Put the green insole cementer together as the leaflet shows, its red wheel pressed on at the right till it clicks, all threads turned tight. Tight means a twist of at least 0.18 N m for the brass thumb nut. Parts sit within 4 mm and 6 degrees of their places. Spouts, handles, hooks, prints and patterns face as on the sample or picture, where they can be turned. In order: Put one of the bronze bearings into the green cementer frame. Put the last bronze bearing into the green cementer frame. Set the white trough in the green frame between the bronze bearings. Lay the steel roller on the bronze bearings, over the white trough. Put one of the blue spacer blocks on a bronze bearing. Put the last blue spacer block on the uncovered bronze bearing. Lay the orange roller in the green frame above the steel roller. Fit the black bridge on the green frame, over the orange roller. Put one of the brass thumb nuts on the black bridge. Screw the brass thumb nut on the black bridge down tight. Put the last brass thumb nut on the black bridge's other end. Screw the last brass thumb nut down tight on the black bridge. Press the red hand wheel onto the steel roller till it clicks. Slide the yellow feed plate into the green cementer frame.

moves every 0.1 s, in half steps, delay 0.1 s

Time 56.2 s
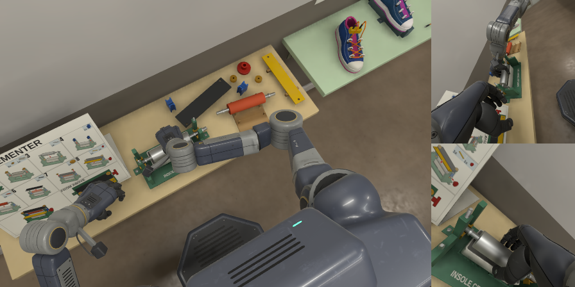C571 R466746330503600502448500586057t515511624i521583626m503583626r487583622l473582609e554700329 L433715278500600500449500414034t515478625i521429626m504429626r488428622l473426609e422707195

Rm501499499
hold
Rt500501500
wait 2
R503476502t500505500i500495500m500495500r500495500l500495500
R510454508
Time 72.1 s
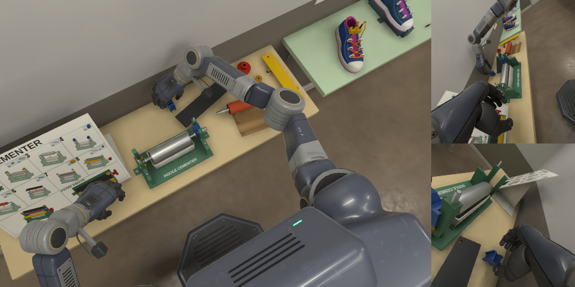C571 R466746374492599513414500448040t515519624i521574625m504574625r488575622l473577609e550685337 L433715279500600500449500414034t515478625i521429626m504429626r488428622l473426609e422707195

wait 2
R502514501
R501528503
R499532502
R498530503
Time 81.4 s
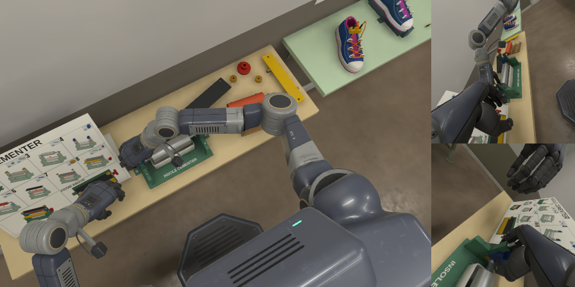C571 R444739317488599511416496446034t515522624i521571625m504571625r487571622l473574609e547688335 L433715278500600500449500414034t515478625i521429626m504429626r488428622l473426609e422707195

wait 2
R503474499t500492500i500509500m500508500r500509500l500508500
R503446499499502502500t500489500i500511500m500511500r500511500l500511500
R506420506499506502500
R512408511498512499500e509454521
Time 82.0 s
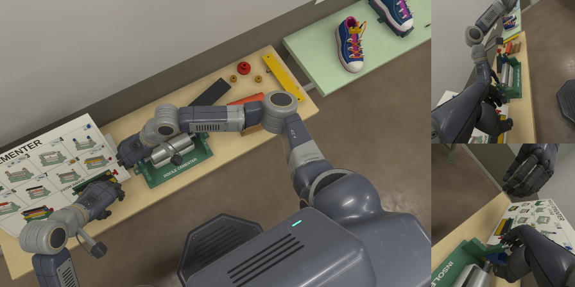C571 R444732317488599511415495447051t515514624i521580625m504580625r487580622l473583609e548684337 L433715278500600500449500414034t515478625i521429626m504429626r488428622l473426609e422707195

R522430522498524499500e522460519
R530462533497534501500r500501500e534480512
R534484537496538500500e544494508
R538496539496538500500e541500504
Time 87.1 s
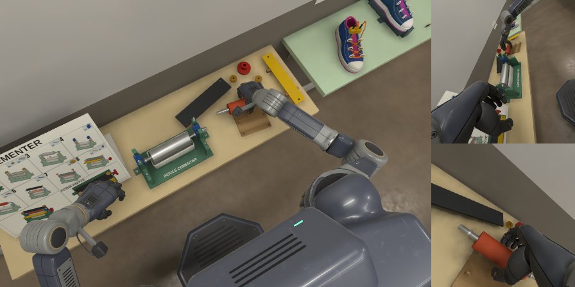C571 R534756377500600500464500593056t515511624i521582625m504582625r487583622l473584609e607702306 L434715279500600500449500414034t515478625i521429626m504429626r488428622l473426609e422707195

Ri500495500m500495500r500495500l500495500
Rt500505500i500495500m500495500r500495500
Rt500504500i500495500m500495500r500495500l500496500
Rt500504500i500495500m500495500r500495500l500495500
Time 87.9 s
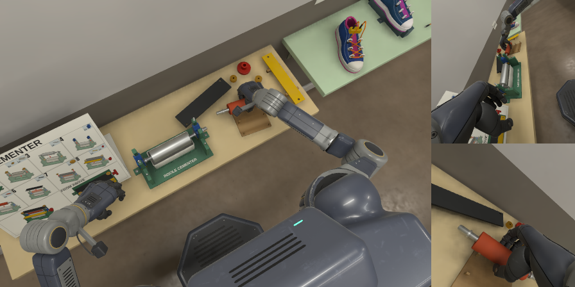C571 R534756377500600500464500593040t515519624i521574626m504574626r487573622l473573609e607702306 L434715279500600500449500414034t515478625i521429626m504429626r488428622l473426609e422707195

Rt502526494i500485497m500492498r501496499l500497500
Rt503535489i499481495m500490497r501494498
Rr501495499
Rt503534488i499479494m500488496l500497500
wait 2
R501474498r500494499
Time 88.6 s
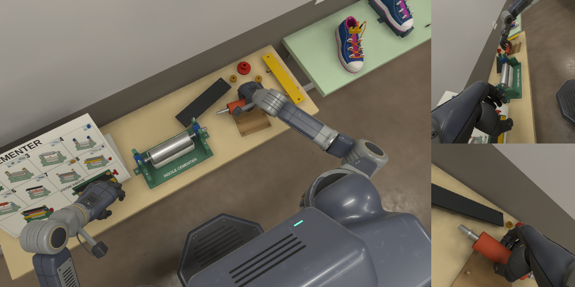C571 R534756377500600500464500593036t515522624i521573625m504573625r488573622l473568609e608701306 L434715279500600500449500414034t515478625i521429626m504429626r488428622l473426609e422707195

R501446498
R498414499l500498500
R496392495e511458529
R486386488e509452537
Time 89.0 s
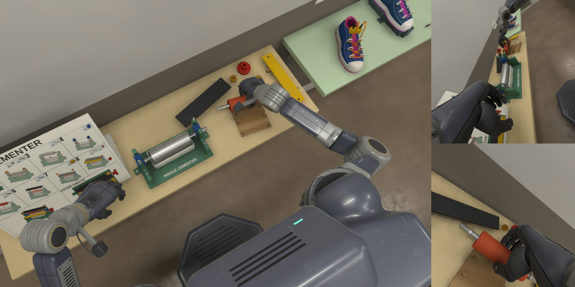C571 R534746377500600500464500593036t516522624i521573625m504573625r487572622l473567609e609698308 L434715279500600500449500414034t515478625i521429626m504429626r488428622l473426609e422707195

R473394478500498500500l500501500e497456542
R455408466500496500500e484464546
R439420457500496500500e468468553
R428436449500496500500e456474555
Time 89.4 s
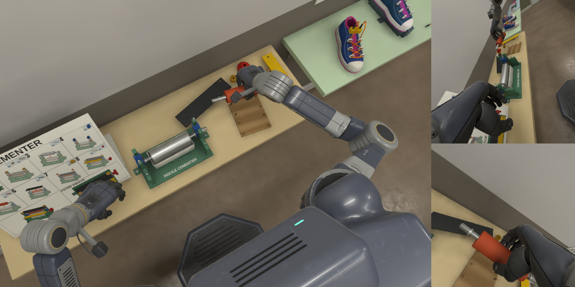C571 R526722372500600500463500593036t516522624i521573625m504572625r487572622l473567609e607688320 L434715279500600500449500414034t515478625i521429626m504429626r488428622l473426609e422707195

R421448445500496500500t501534488l500499500e447478555
R418460441500494500500e436480554
R417470440500494500500e428482552
R415478439500494500500e419486547
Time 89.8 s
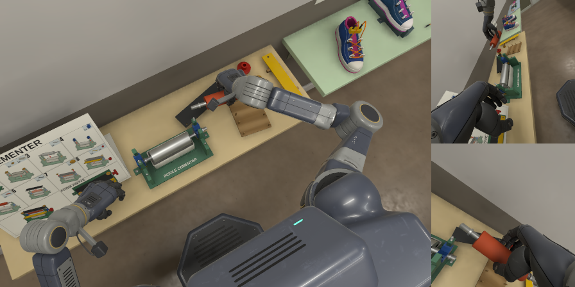C571 R508712359500600500459500591036t516522624i521573625m504572625r487572622l473566609e593683331 L434715279500600500449500414034t515478625i521429626m504429626r488428622l473426609e422707195

R413484438500494500500e411488540
R413492438500494500500t500534488l500501500e406492533
R416498437500494500500e402492524
R416506437500494500500e403496515
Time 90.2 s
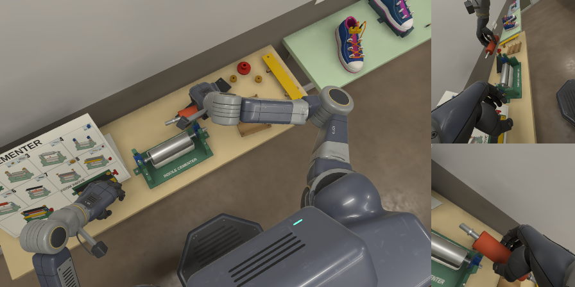C571 R491710348500600500455500590036t516522624i521573625m504572625r487572622l473567609e577682338 L434715279500600500449500414034t515478625i521429626m504429626r488428622l473426609e422707195

R417514440502494501500e406500505
R422522443500494500500e412504497
R432526449500496500500e424506492
R458532468e456514489
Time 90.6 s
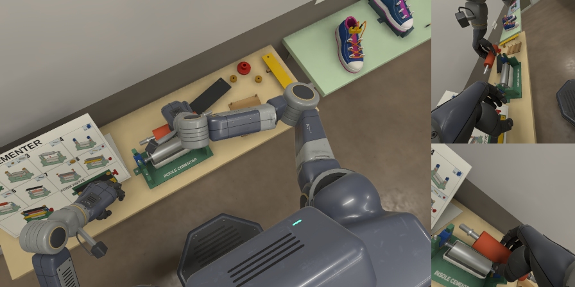C571 R470715333501600500451501587036t516522624i521573625m504573625r487572622l473567609e552682338 L433715279500600500449500414034t515478625i521429626m504429626r488428622l473426609e422707195

R484532487e489516491
R502518497e502508497
R505502498e504504500
R504496500500498500500t499534488l500499500e502500501
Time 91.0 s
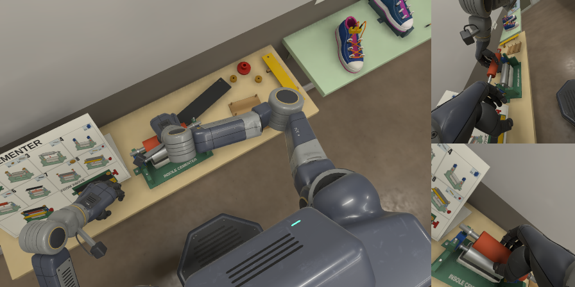C571 R466721330500600500451500587036t516522624i521573625m504573625r487572622l473567609e551685337 L433715279500600500449500414034t515478625i521429626m504429626r488428622l473426609e422707195

Re502498501
hold
hold
hold
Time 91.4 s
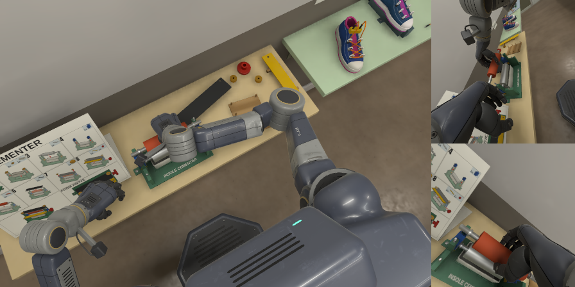C571 R466721330501600500450500587036t515522624i521572625m504573625r487572622l473567609e551685337 L433715279500600500449500414034t515478625i521429626m504429626r488428622l473426609e422707195

hold
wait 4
R503510499
R501528498503498499500
R501538498e505514496
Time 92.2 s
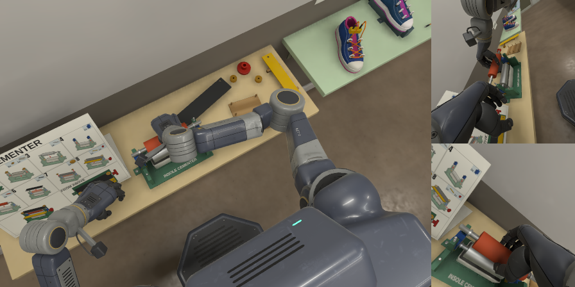C571 R466725330501600501450500586036t515522624i521572625m504573625r487572622l473567609e551686336 L433715279500600500449500414034t515478625i521429626m504429626r488428622l473426609e422707195

R501538498e506516494
R502530497e506514494
R504518497e504506497
R503514499e503504499
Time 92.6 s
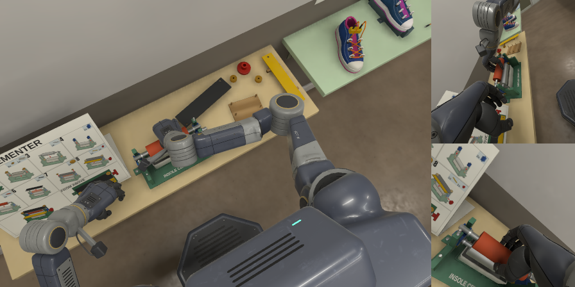C571 R466733330501600501449500586036t515522624i521572625m504573625r487572622l473567609e553689335 L433715279500600500449500414034t515478625i521429626m504429626r488428622l473426609e422707195

R503510499e501504498
R503504499e501502498
R503502499t500527492i500485496m501491498r500496499l499500500
Rt500509498i500495499m500497499r500499500l499500500
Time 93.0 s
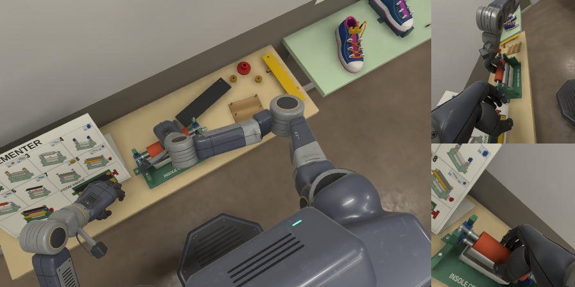C571 R466735330501600501449499586036t515521624i521572625m504573625r487572622l473567609e553690335 L433715278500600500449500414034t515478625i521429626m504429626r488428622l473426609e422707195

Rt500499500i500501500m500501500r500501500l500501500
Rt500498500i500502500m500502500r500502500l500502500
Rt500498500i500503500m500503500r500504500l501504500
Rt500497500i500504500m500504500r500505500l500505500
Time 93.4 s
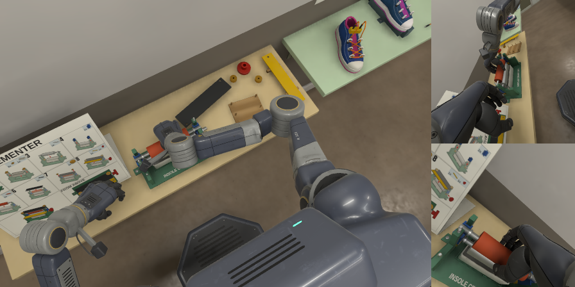C571 R466735331501600501449500586042t515518624i521575625m504575626r487575622l473569609e553690335 L433715279500600500449500414034t515478625i521429626m504429626r488428622l473426609e422707195

Rt500491500i500508500m500508500r500508500l501513500
Rt500493500i500505500m500505500l500511500
Rt500496500l500509500
Rr501501500
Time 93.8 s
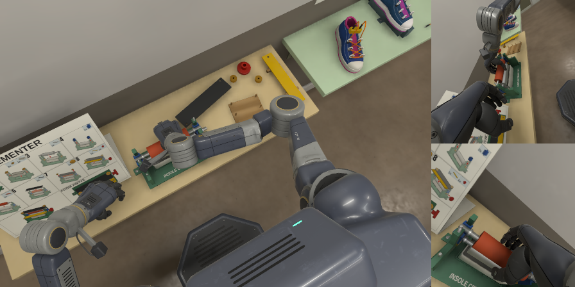C571 R466735330501600501449500586055t515511624i521581625m504581626r487582622l473582609e553690335 L433715278500600500449500414034t515478625i521429626m504429626r488428622l473426609e422707195

Rt500501500
hold
hold
R504478500t500492500i500508500m500508500r500508500l500507499
R512458507500498500500t500489500i500511500m500511500r500511500l500509499
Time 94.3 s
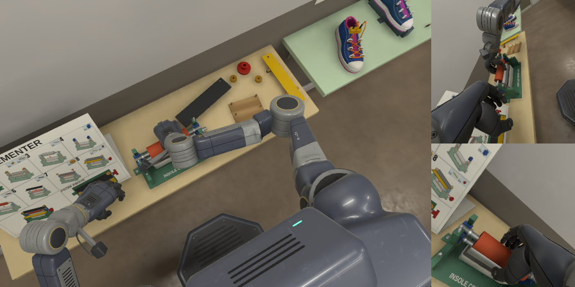C571 R466735330501600501449500586055t515512624i521581625m504581626r488583622l473584609e553690335 L433715278500600500449500414034t515478625i521429626m504429626r488428622l473426609e422707195

R533454527500494500500e540478515
R556460547500490500500l500504499e574478516
R568466558499488502500e591480509
R570470564499488502500i500501500e591482500
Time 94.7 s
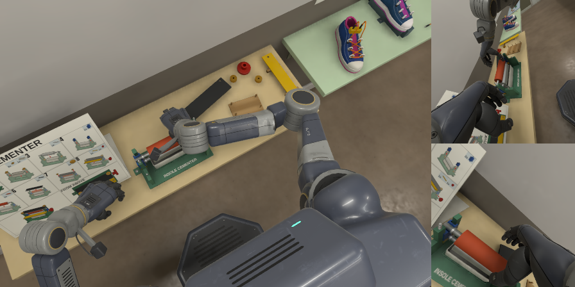C571 R476724340501600501444500583076t515501624i521592625m504592626r488593622l473593608e567685338 L433715278500600500449500414034t515478625i521429626m504429626r488428622l473426609e422707195

R567476569500488500500e586484493
R560484572500488500500e582486488
R552494579499488502500e565488486
R543506583500488500500
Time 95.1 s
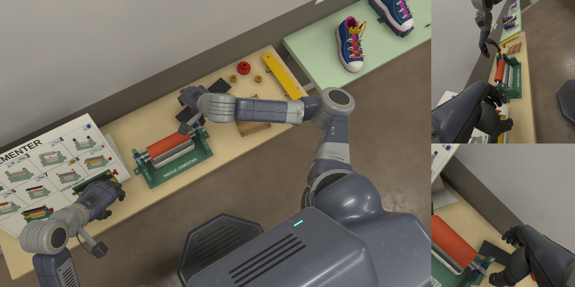C571 R489721356500600500436500577076t515501624i521593625m504592626r488593622l473594607e585682335 L434715278500600500449500414034t515478625i521429626m504429626r488428622l473426609e422707195

R530522585500490500500
R521538582500492500500
R512558569500494500500
R507574550e493524492
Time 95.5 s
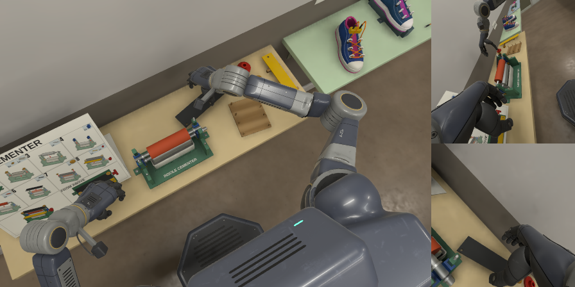C571 R494727373500600500431500573076t515501624i521593625m504592626r488593622l473594607e588682334 L434715279500600500449500414034t515478625i521429626m504429626r488428622l473426609e422707195

R502584529502498501500e490528490
R502586513e489534487
R501568503
R501544498
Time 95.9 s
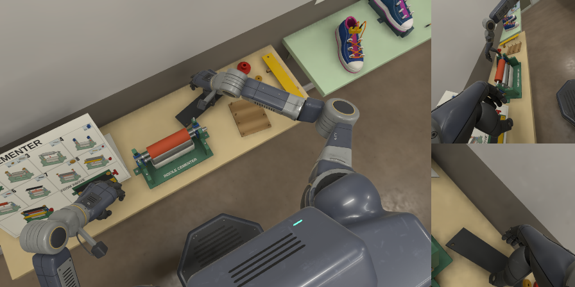C571 R495747379500600500430500572076t515501624i521593625m504592626r488593622l473594607e586690331 L434715279500600500449500414034t515478625i521429626m504429626r488428622l473426609e422707195

R501522498
hold
hold
hold
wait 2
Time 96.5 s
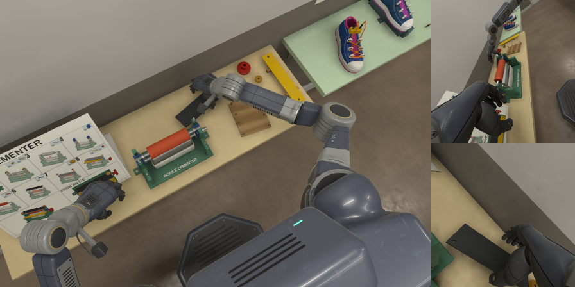C571 R495750379500600500430500572076t515501624i521593625m504592626r488593622l473594607e586692330 L434715279500600500449500414034t515478625i521429626m504429626r488428622l473426609e422707195

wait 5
R500516500
R498532499
R499536497
R501528498
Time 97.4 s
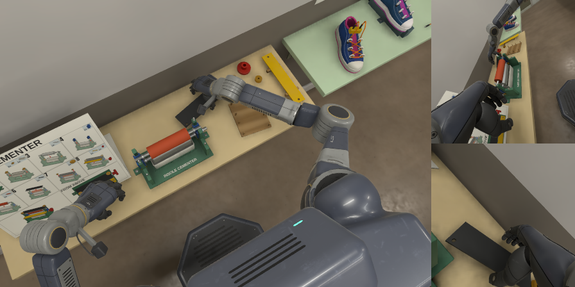C571 R494755379500600500430500572076t515501624i521593625m504592626r488593622l473594607e584694329 L434715279500600500449500414034t515478625i521429626m504429626r488428622l473426609e422707195

R501516498
hold
hold
Rt500504500i500496500m500496500r500497500l500498501
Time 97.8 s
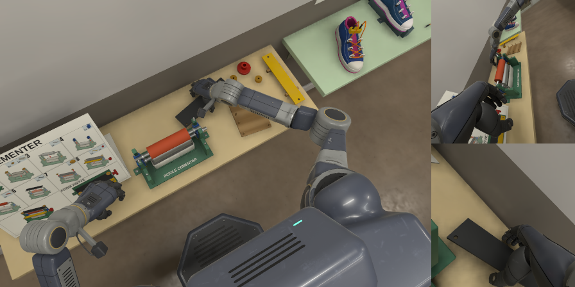C571 R494758379500600500430500572076t515501624i521593625m504592626r488593622l473594607e584695328 L434715279500600500449500414034t515478625i521429626m504429626r488428622l473426609e422707195

Rt500505500i500495500m500495500r500496500l500497501
Rt500505500i500495500m500495500r500496500l500497501
Rt500505500i500495500m500495500r500496500l500495501
Rt500505500i500495500m500495500r500496500l500493501
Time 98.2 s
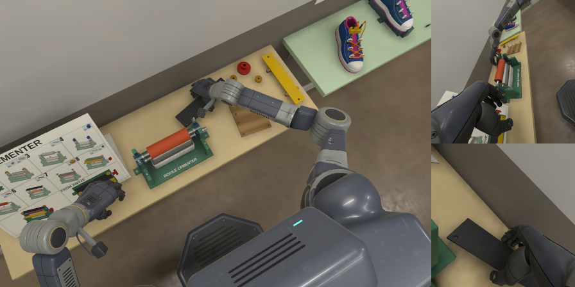C571 R494758379500600500430500572065t515507624i521587625m504586626r488589622l473590609e584695328 L434715279500600500449500414034t515478625i521429626m504429626r488428622l473426609e422707195

Rt500504500i500495500m500495500r500496500l500494500
Rt500504500i500495500m500495500r500495500l500495500
Rt500504500i500495500m500495500r500495500l499496500
Rt500499500i500495500m500499500r500495500l499495500
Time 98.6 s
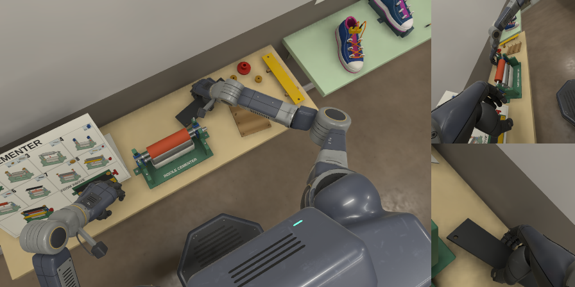C571 R494758379500600500430500572057t515510624i521582625m504582626r488584622l473583609e584695328 L434715279500600500449500414034t515478625i521429626m504429626r488428622l473426609e422707195

Rt501512499i500495499m500497499r500493500
Rt501526496i499489498m500494498l500498500
Rt503537492i499484498m500491498r500495499
hold
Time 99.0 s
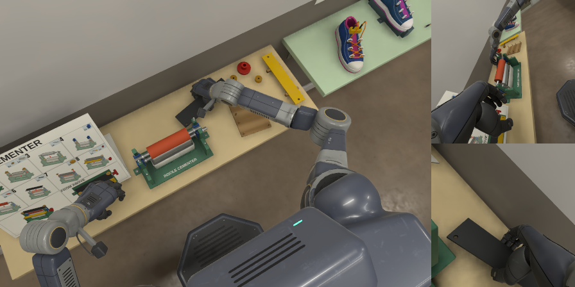C571 R494758379500600500430500572053t516512624i521580625m504580625r488580622l472578609e584695328 L434715279500600500449500414034t515478625i521429626m504429626r488428622l473426609e422707195

Rt502536491i500481497m500489498l500497500
hold
Rt500535491i500480496
hold
R501496498
R503476499e504484509
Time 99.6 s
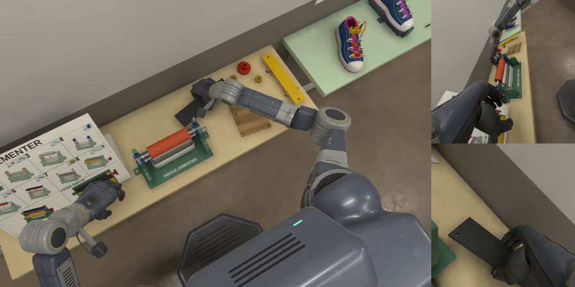C571 R494758379500600500430500572053t516513624i521580625m503580625r488580622l472576609e584695328 L434715279500600500449500414034t515478625i521429626m504429626r488428622l473426609e422707195

R501452498
R500426496
R498404492
R492398482500502500500e504456523
